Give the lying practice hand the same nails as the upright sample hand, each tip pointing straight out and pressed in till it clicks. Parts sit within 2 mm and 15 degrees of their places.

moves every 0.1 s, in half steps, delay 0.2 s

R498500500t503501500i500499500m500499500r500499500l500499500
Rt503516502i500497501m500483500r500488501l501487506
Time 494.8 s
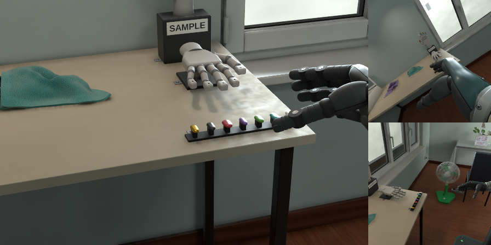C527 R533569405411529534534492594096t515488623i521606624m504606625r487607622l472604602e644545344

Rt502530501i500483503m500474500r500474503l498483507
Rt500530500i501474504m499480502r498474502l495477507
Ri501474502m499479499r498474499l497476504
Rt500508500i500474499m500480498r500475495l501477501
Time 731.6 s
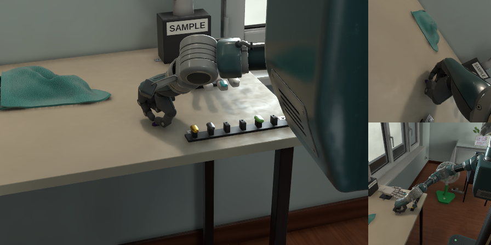C527 R484629508496598518433483573000t518538606i519557608m507544569r490541562l478540556e584576469

R500500500485522487500m500500502r500500502e458484500
R500500498487518489500m500500502
Rm500500502
Rm500500502
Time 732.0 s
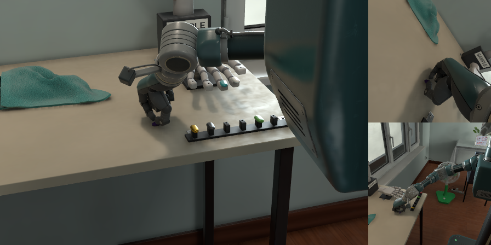C527 R484629508509599504447501585000t518536606i518558608m507544572r490541565l479539560e576573469

hold
hold
R500502498498500498500
R500506500
hold
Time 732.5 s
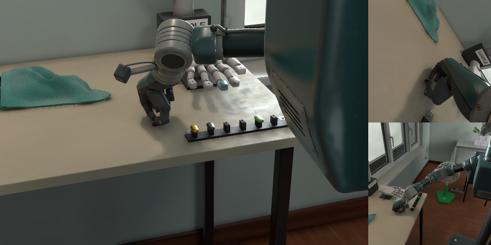C527 R484629508511599502449504586000t518536606i518558608m507544574r490541565l479539560e573573469

R500504498
R500504496
R502502494
R504502492506500504500
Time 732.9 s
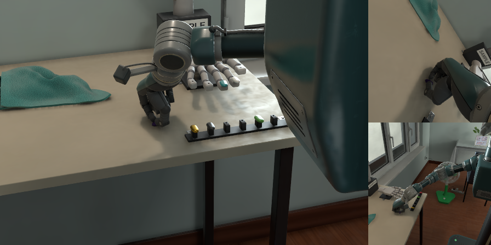C527 R484630508512599501449505586000t518536606i518558608m507544574r490541565l479539560e573573469

R504502492512500507500
R504500494
R502500496504500502500
hold
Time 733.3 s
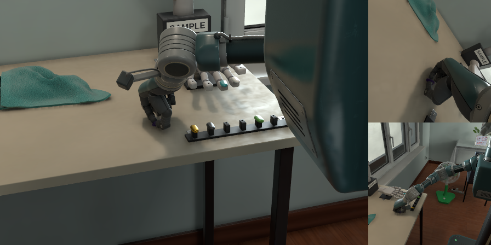C527 R485631507508599506449499586000t518536606i518558608m507544574r490541565l479539560e575574468

hold
hold
R500500498t500502500i500497500
R502500496502500502500t500504500i501495500
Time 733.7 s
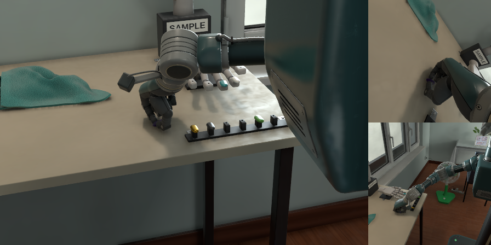C527 R485631507508599507449498586000t518536606i518558608m507544574r490541565l479539560e576575468

R502500494504500504500
R504500494504500504500t500500501i501495500
R504502494504500502500t500500499i500499499l500500499
R504502494504500502500t500502498i500498498m500500497r500500497l501500497
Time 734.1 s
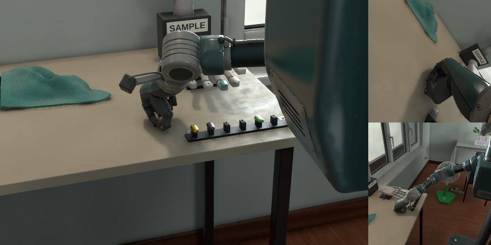C527 R485631506506599509449495586000t517538606i519555608m507544574r490541565l479539560e577575468

R502502494t501504497
R502500494t501504498i501497499m500500497r500500497
Rm500500497r500500497l501500498
R500500498i500497499m500500497l500500498
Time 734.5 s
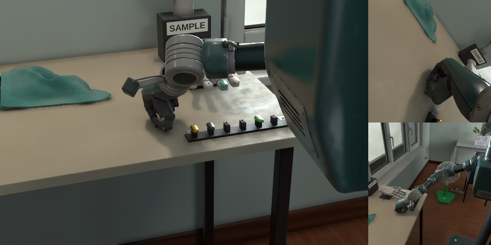C527 R486631506505599511449493586000t518538605i519554607m507544571r490541563l479539557e578576468

Rm500500497r500500497l500500498
Rm500500497r500501497l500500498
hold
R500498498500496500500m500500497l500501498
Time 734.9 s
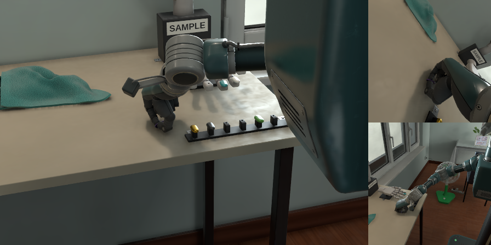C527 R486631505505599511449493586000t518538605i519553607m507544568r490541560l479539555e579576468

R500494498500490500500
R500494500500480500500
R502496500500472500500
R506498500500468500500e529484513
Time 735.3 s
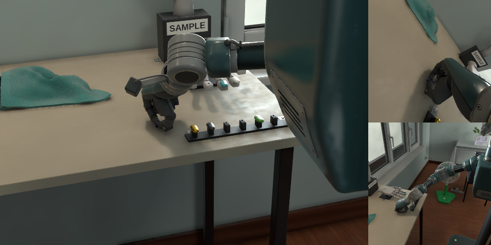C527 R486630505505599511446493584000t518538606i519554607m507544565r490541558l478540553e580576468

R508498500500466500500
R510498501500466502500
R512502501500468500500m500501500r500501499l500501499
R514502501500468500500
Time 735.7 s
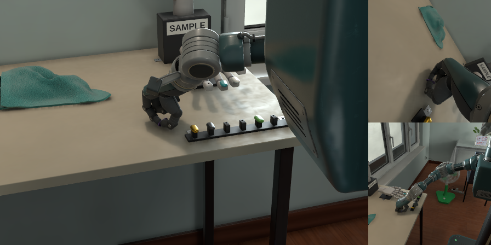C527 R487630506502599512426493567000t518538606i519554607m507544564r490541558l478540553e585573471

R514500501500466500500
R516500503500466500500
R516502503500466500500e521472511
R518502501500466500500
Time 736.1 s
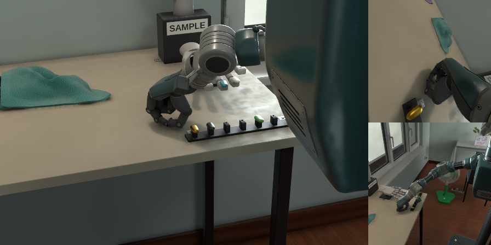C527 R490630507498599513412492547000t518538606i519554607m507545564r490542557l478541552e592570473

R516500501498466500500
R514500501498466500500
R512500501500466500500
R512500499500466500500
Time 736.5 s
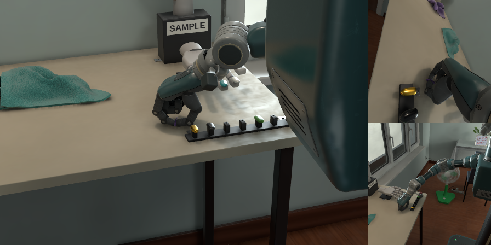C527 R494630508495599512403492524000t518538606i519554607m507545564r490542557l478541552e596565475

R510500497500466500500
R506500496500466500500
R502500496500468500500
R500500498500480500500
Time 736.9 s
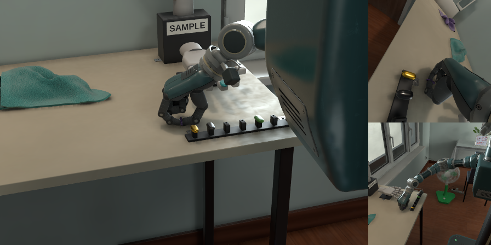C527 R496630508492599511400492499000t518538606i519554607m507545564r490542557l478541552e597564475

hold
hold
R500498496499500512500
R502498498495500524500
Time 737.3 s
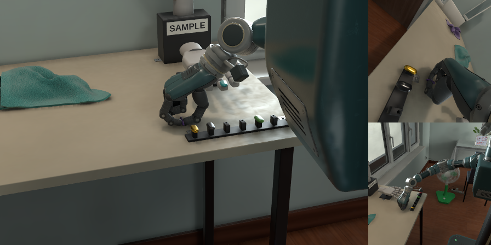C527 R496630508491599510401492487000t518538606i519554607m507545564r490542557l478541552e596566474

R506498500496500530500
R504496500495500528500
R500498498497500518500
hold
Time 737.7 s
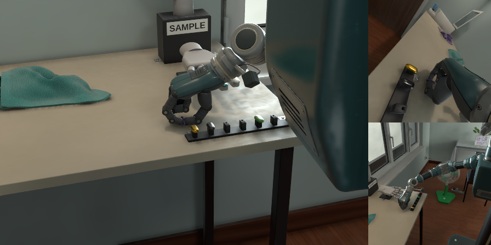C527 R497630508474596507404475487000t518538606i519554607m507545564r490542557l478541552e600572471

hold
hold
R500502496t500502499i500499499
R502500498t499500500i500499500
R504500498t500499500i500501500
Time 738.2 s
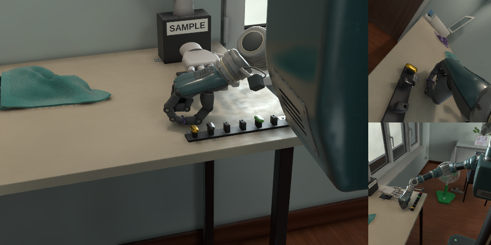C527 R497629508469595506406470488000t518538606i519554607m507545564r490542557l478541552e602576469

R504498498t501498500i500501500
R506498498
R506498500t500499500
R506498500
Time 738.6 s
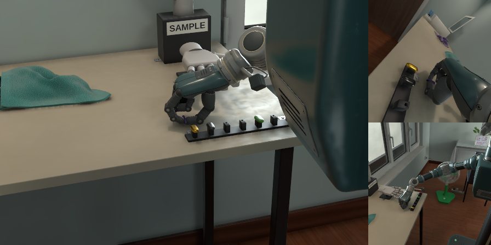C527 R497629508469595506406470488000t517537606i519555608m507545564r490542557l478541552e603576469

R506498500
R504498498
hold
hold
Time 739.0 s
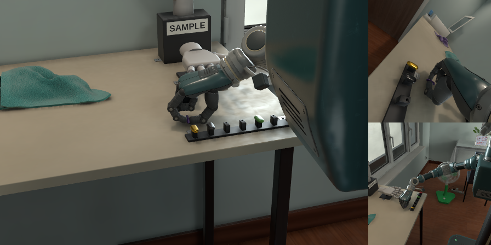C527 R499629509469595506406470488000t518537606i519555607m507545564r490542557l478541552e604576469

hold
R500500498500498500500t500504501i500496500m499499510r500498509l501498508
hold
R498500498500498502500t500502500i500499500
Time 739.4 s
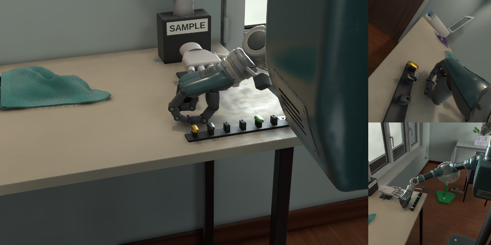C527 R499629509469595506406470488000t517537606i519555607m507545564r490542557l478541552e605576469

Rt500501498i500499498m500500502r500500501l500500501
Rt501502497i501497497m500500497r500500497l500500498
R500502498t501503498i501496498
Rm500500497r500500497l501500497
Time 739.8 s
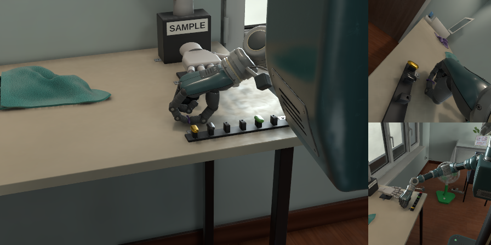C527 R499629509468594506406469486000t517538606i519554608m506543574r490540565l479539559e604577469

Rm500500497r500500497
Rm500500497l501501498
Rm500500497r500501498l500501498
Rt500502499i500498499
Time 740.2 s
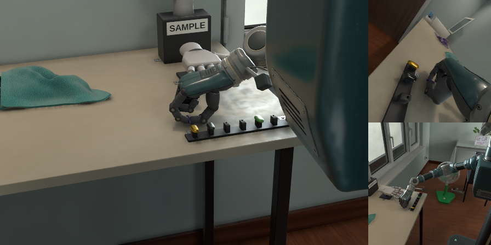C527 R499629509468594506406469486000t517538606i519553607m506543569r490540561l479539556e604577469

R502500498t500501500i500499500m500500501r500500501l500499500e502494504
R506500498t500499500i500501500l500499501
R510498499t500498500i500501500
R510498497t500497500i500502500
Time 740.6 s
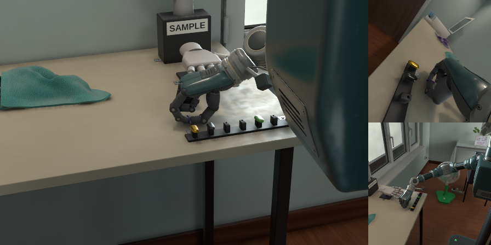C527 R500629509468595506406469486000t517538606i519554608m506543568r491541561l479539555e605576469

R508498498i500502500
R508498498t501498500
R508498500
R508498500t501498500
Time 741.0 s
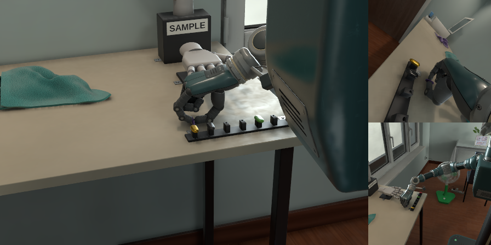C527 R502629509468595506406469486000t517536606i519556608m506543569r491540561l479539555e607576469

R508500498t500498500
R510500497
R510500499
R508500500
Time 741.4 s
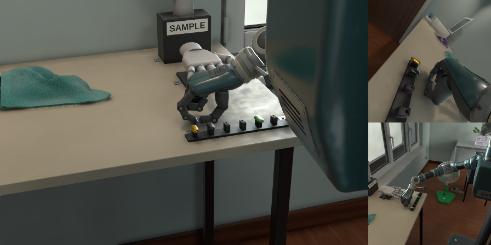C527 R504629509468594506406469486000t518535605i519557608m506543569r491540561l479539555e608576469

R504500498
hold
hold
R498496498t499496501i499504499m500500501l501500501
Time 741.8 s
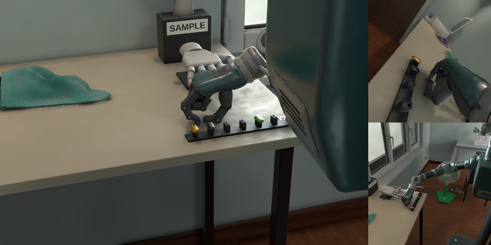C527 R506629509468595506406469486001t518534605i519557608m506543569r491540561l479539555e610576468

R498492498502502496500t499490502i498511499m500500503r500500502l500500502
R496492498505506488500i498509500m500500504
R492494500509510480500t500497500m500500502r500500502l500500502
R492498500511512475500t501502499m500500503r500500502l500500502
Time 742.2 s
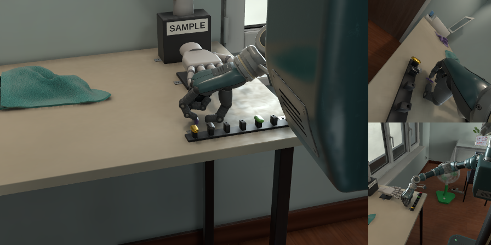C527 R506628509470595507405471487011t517528607i518564607m506543571r491540563l479539557e610575469

R492500500513514475500
R496504498513514475500r499500502e479454521
R498506498511512477500l500500501
R498506498507508486500r500500501
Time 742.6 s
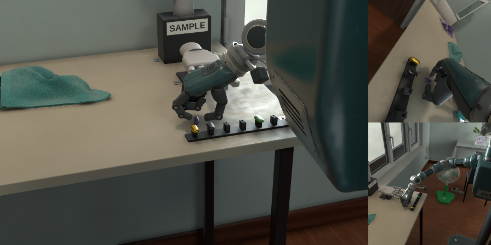C527 R505628510488598516401489495012t517528606i517567608m506543574r491540565l478539559e608566473

R498506498504504494500
hold
R500500498500500498500
hold
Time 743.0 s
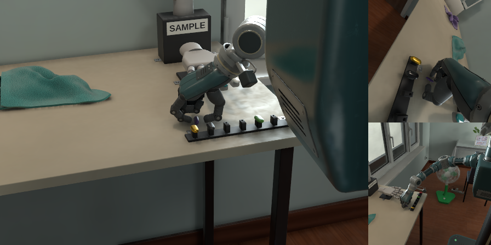C527 R505630510498598521400498499012t518528606i517567608m506543574r490540566l478539560e604561476

hold
R494494494498494498500
R490488491496486498500
R481488487498484498500
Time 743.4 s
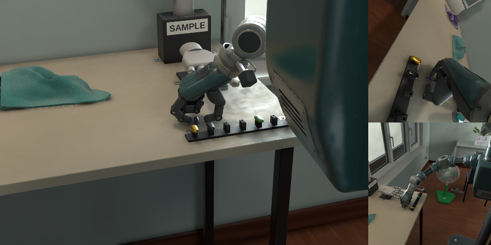C527 R505630510499598521400499499012t518528606i517567608m506543574r490540566l478539560e604561476

R475492485500486498500
R479498487500488498500
R486502491500490500500
R496506494e492502500
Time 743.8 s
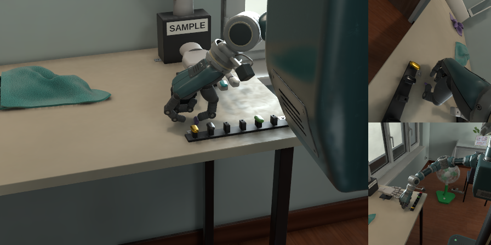C527 R501628508498598519401500488012t518528606i517567608m506543574r490540566l478539560e600560476

R500508498
R502506498
R502506498
hold
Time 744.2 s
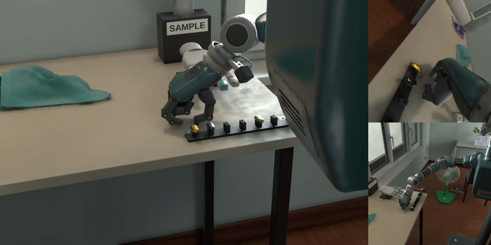C527 R500629507497598519401500485012t518528606i517567608m506543574r490540566l478539560e599561476

Rt500499501
hold
hold
Rt499499502
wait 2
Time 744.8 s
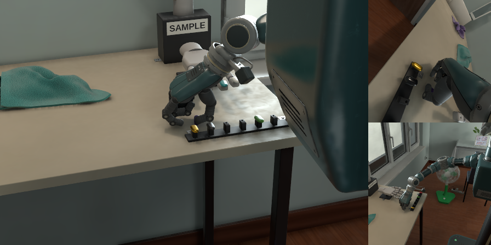C527 R501629507497598519401500485012t518528605i517567608m506543574r490540566l478539560e599561476

Rt500499501
hold
hold
R498496498t500500499
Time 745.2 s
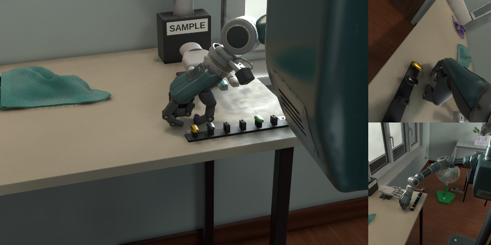C527 R501630507497598519401500485013t517527607i517567608m506543574r490540566l478539560e599561476

R498494498
R500494498
R500494498
R500492502502508500500
R502492508502516500500
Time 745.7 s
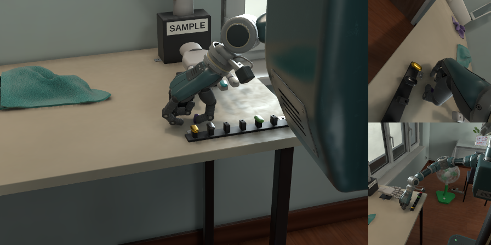C527 R501629507497598519401500485013t517527606i517567608m506543574r490540566l478539560e599561476

R509496512502522500500
R515500511502526500500
R514504509502522500500
R508506506502516502500
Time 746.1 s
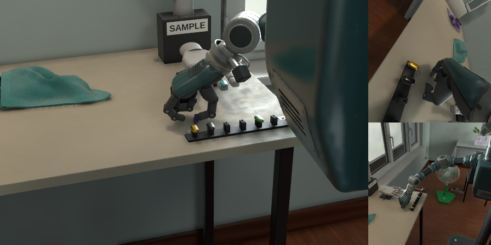C527 R502628509500598520400500497013t517527606i517567608m506543574r490540566l478539560e600559476

Re502500500
R500502498
hold
hold
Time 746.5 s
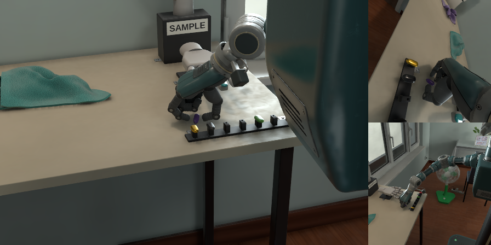C527 R504629511501598521400499507013t517527606i517567608m506543574r490540566l478539560e602559476

R498502502500512500500
R498504506500524502500
R498504504500520502500
R500502502500510500500
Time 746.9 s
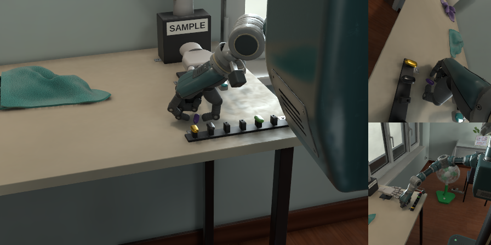C527 R504629511502598520401499513013t517527606i517567608m506543574r490540566l478539560e602559476

R500502500500504500500
hold
hold
Rt500503500i500497500
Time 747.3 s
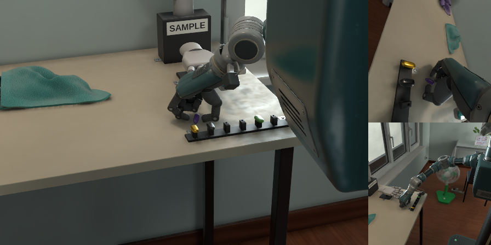C527 R504630512503598520402498520013t517527606i517567608m506543574r490540566l478539560e602560476

R498502498t501505500i501495500
hold
Ri500495500
Ri500496501
Rt500501500i500496501
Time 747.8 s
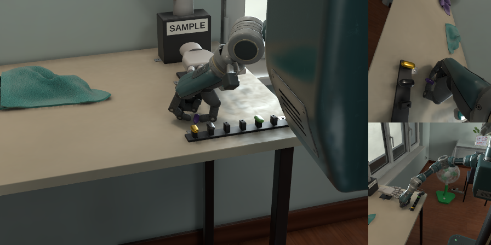C527 R504630512502598520402498520006t518532606i518562607m506543574r490540566l478539560e602561476

Rt500502500i501496501
Rt500503500i501495500
Rt500504500i501495500
Rt500500499i500499499
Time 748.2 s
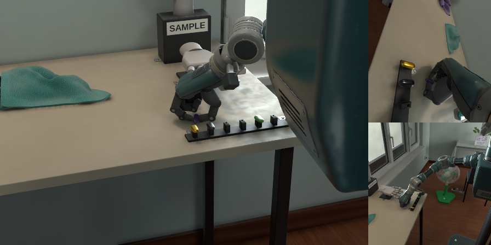C527 R504630512502598520402498520002t518534607i519557608m506543574r490540566l478539560e602560476

Rt500502498i500498498m500500498r500500498l501500498
Rt500503498m500500497r500500497
Ri500497499m500500497l501500497
R500498496m500500497r500500497
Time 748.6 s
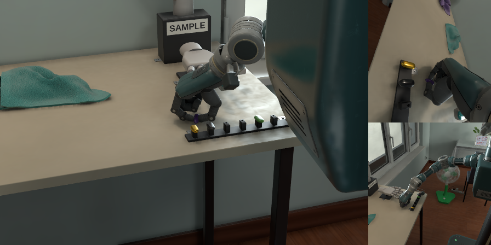C527 R504630512502598520402498520000t518534606i519556607m506543573r490540565l479539559e602561476

R500494496m500500497r500500497l500500497
R500490496m500500497
R500486494500498500500t500502499i500499500m500500497r500501498l500501498
R505482488500486500500
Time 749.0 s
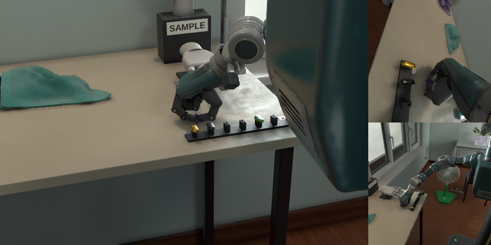C527 R504630512503598520402499520000t517534606i519555607m506543569r490540561l479539555e602560476

R513482481500474500500e520478503
R523482477500466500500t501502499m500500501e526478503
R525484479500466500500e530486498
R515490485500478500500e516494499
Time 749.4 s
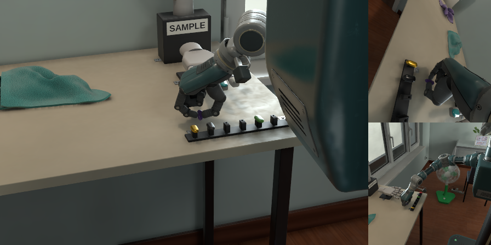C527 R506626509500598520400499507000t517534606i519556608m506543567r491541560l479540554e605557476

hold
hold
R498498498
R500496498498500500500
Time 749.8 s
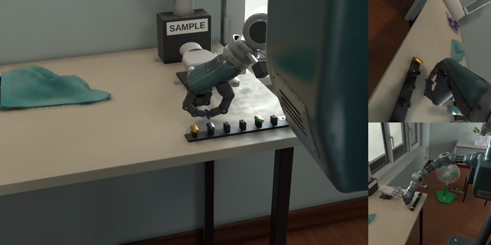C527 R509625507497598520400499494000t518534607i519556608m506543568r491541560l479540554e609555476

R510490494494498498500
R521484489490496495500
R535480482486494491500
R543482478481492489500
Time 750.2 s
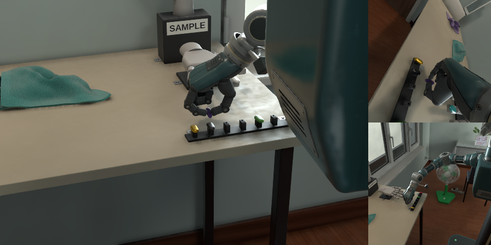C527 R511623506498598517400499493000t518534607i519556608m506543568r491541560l479540554e610555476

R547490478479490487500
R545498480477490487500
R539504482479490487500
R531508484481490487500
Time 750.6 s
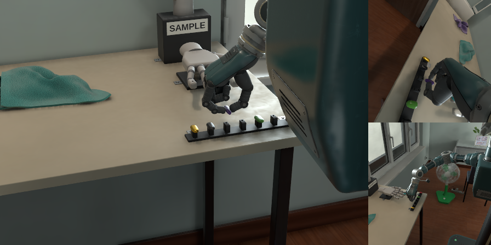C527 R521620502506600504401506487000t518534607i519556608m506543568r491541560l479540554e614553476

R519510487484492491500
R509512490488494495500
R504508494
hold
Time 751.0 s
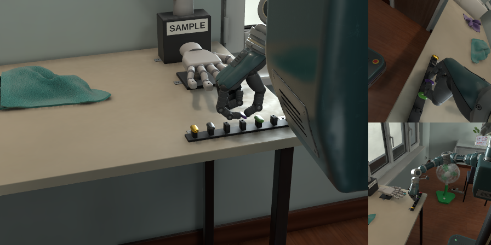C527 R527622498513599491403511479000t518534607i519556608m506543568r491541560l479540554e615554475

hold
R500500500502500498500
R498500502
R498502500502500498500
R498502498
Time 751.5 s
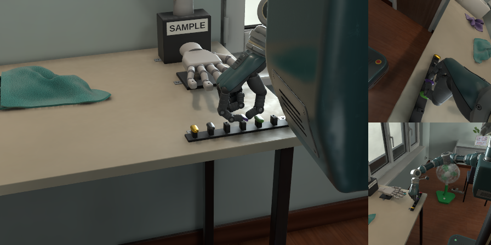C527 R528623498514599490403512478000t518534607i519556608m506543568r491541560l479540554e614555475

R498502498
R498502498
hold
R500502498
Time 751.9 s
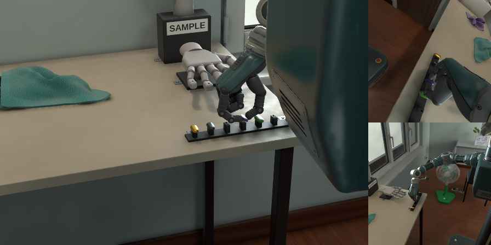C527 R527624499515598491403513478000t518534607i519556608m506543568r491541560l479540554e613555476

hold
Rt500503498i500498499r499500501l500500501
hold
hold
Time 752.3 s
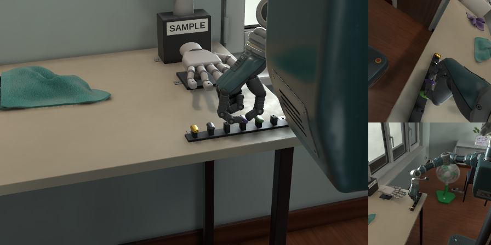C527 R528624499515598491403513478000t518534607i519556608m506543568r491541560l479540554e613555476

R498500498
R498502498
R498504496
hold
